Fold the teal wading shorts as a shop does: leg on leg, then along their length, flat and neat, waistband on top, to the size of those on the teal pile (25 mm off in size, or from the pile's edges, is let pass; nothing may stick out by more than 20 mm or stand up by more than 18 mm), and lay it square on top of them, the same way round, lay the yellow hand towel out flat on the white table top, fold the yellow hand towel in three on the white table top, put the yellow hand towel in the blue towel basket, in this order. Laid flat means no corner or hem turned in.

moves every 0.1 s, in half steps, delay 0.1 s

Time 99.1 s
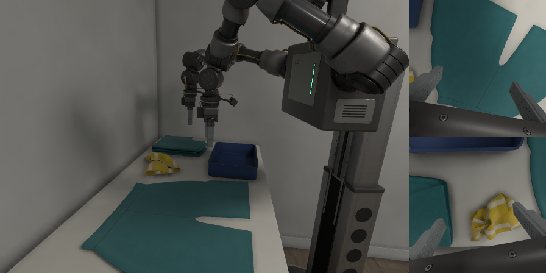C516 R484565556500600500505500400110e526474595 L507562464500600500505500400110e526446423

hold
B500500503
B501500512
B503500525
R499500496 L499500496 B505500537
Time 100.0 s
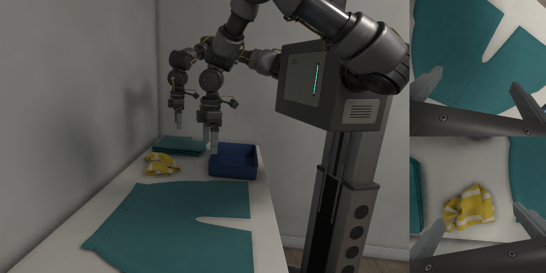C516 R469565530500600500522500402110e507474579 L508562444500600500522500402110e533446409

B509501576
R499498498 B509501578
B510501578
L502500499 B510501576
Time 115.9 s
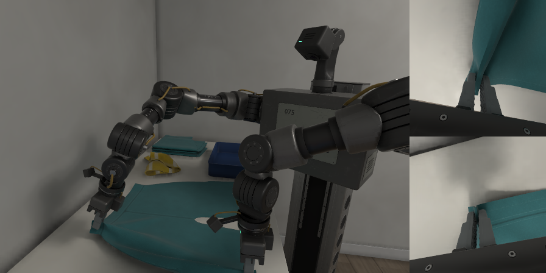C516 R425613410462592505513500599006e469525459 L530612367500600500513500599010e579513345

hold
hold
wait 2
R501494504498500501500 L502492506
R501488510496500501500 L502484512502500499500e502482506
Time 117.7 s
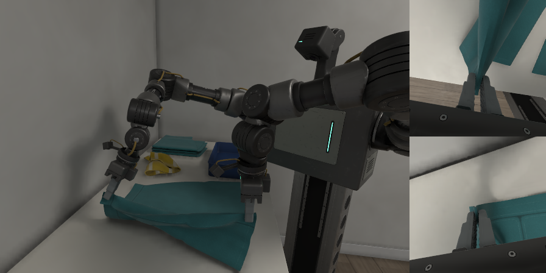C516 R427599428455588484509522597006e460515493 L533589391505600508513491599010e578498353

R507486538487496505500 L508468559507500495500
R505486538487498505500 L508470559506500494500
R505486538487498505500 L509470561506500494500
R504488537489498504500 L507474563507500495500
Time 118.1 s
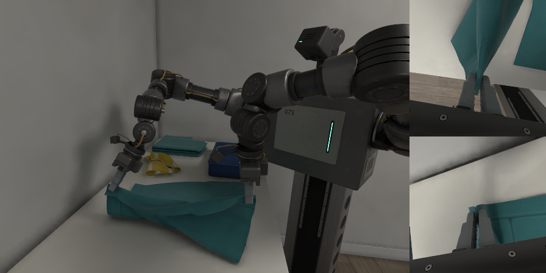C516 R428596435453585475506531595006e459515508 L534583403509599512512487598010e577495357

R505488538489498506500 L508476565507500495500
R504490537487498507500 L509478562506500494500
R506492534487498507500 L508480559506500494500
R504496530491498503500 L508484552505500496500e489492523
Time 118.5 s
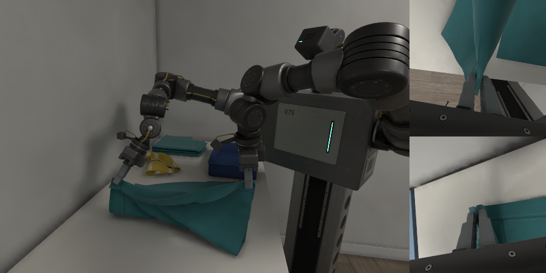C516 R429594442450580468503539592006e460518521 L536578415513598516511482598010e574494362

R504498524492498503500 L506490540505500496500
R503498516494498502500 L506492528
R503498508 L503496516
R501500502
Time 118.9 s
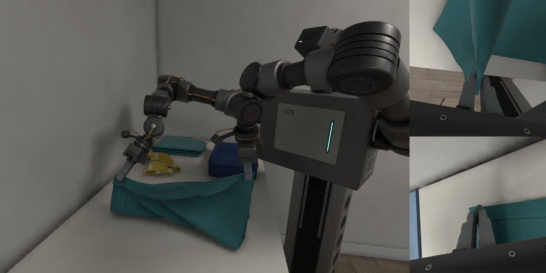C516 R430594447449578463501543590006e462521531 L537576423515597519511479597010e571493366

hold
hold
hold
hold
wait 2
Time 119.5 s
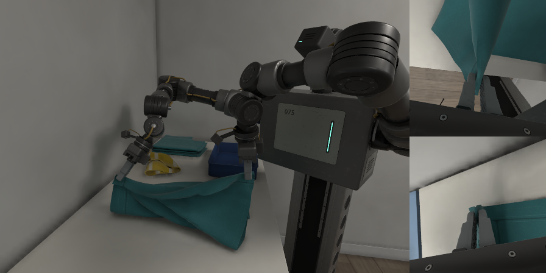C516 R430594447449578463501543590006e462521532 L537576423515597519511479597010e571493367

hold
hold
hold
R501498496 L501500497 B500500499
B500500498
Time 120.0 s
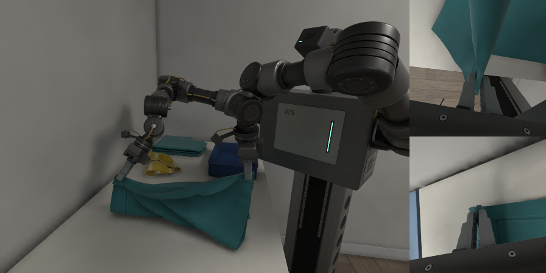C516 R430594447449578463501543590006e462521532 L537576423515597519511479597010e571493367

R501500496 B500500496
R500500494 L501500497 B499500495
R499500492501498502500 L501500497 B499500494
R500498487 L502498495500498500500 B499500493
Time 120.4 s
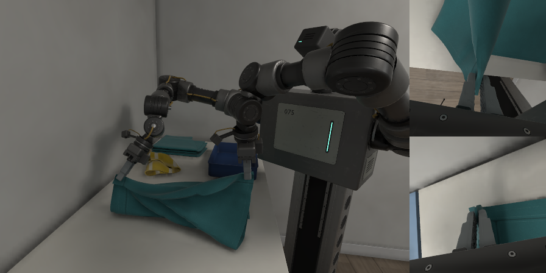C516 R430594448449578464502543590006e462521532 L536576423515597519512479597010e571493367

R501498485500496500500 L504498492 B499500491
R502498480 L505500490500496500500 B499500490
R501498478498496501500 L505500490500496500500 B499500489
R501500472498496501500 L504500488500496500500 B499500489
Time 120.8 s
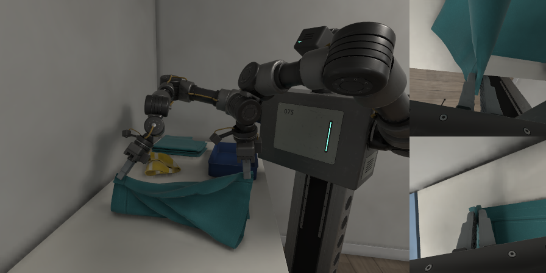C516 R429594450449578464503543590006e463521533 L536576424515597519513479597010e569493367

R501500468500496500500 L505498485500496500500 B499500487
R503500465500496500500 L507500485500496500500 B498500486
R503498465500494500500 L507500485500494500500 B498500485
R504498463500494500500 L509500484500494500500 B498500484
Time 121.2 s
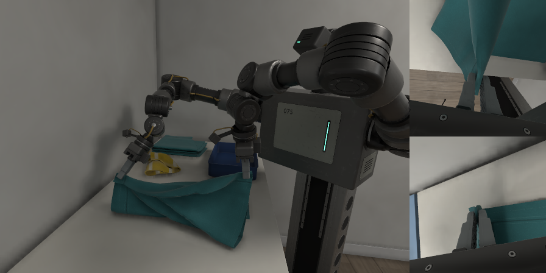C516 R429594451448578464503543590006e465520534 L536576424515597519514479597010e567493366

R502498459500494500500 L509498482500494500500 B499500483
R501500455498494501500 L507500478500494500500 B498500483
R502500451498492501500e492492460 L507500476500492500500 B498500482
R504500450500492500500 L509500478500492500500 B498500481
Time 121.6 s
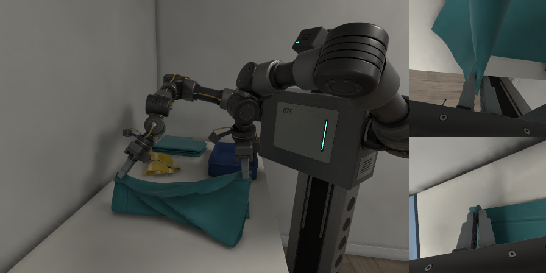C516 R429594452448578465504543590006e467520535 L535576425515597519514479597010e565493364

R503496448501492502500 L512498479500492500500 B498500480
R502500446500492500500 L511500477500492500500 B498500479
R502498444498492501500 L510500475500492500500 B498500478
R503498442500492500500 L510500473500492500500 B497500478
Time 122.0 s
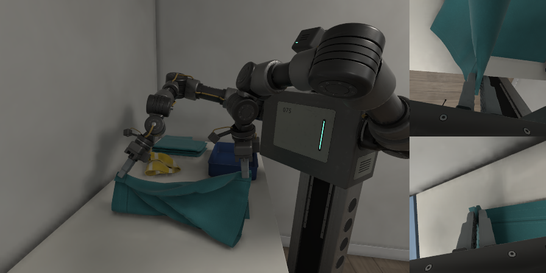C516 R429594453448578465504543590006e469518535 L535576426515597519515479597010e562494363

R504500439500490500500 L512500473499492498500 B497500477
R505500435500490500500 L513498472500490500500 B497500477
R502498434498490501500 L513498470500490500500 B498500476
R503498431498490501500e493496445 L513500470500490500500 B498500476
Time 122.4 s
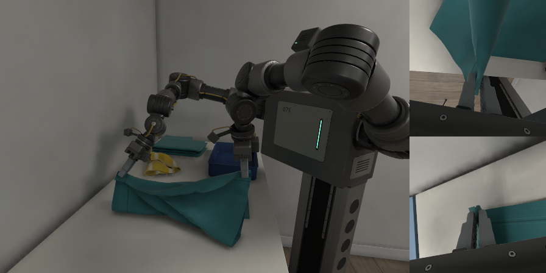C516 R429594454448578465505543590006e473518536 L535576426515597519515479597010e558495362

R504500433500490500500 L513500470500490500500 B497500475
R503500431501490502500 L513500470500490500500 B497500475
R503498431501490502500 L515498469500490500500 B497500475
R504498428500488500500 L514498467499490498500 B497500475
